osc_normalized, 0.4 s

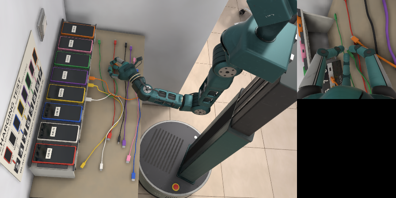R 533 -21 32, 80 -27 -53, -40 42 -81, 15, tips 0 -16 153, 14 8 153, -13 8 152. Base. Camera 205 733 1228, 7 -49 -87, -89 -41 17

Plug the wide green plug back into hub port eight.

[0.008, 0.021, -0.016, 0.000, 0.000, 0.000, 0.80, 0.000, 0.000, 0.000, 0.000, 0.000, 0.000, 0.000, 0.000, 0.000, 0.000, 0.000, 0.000]
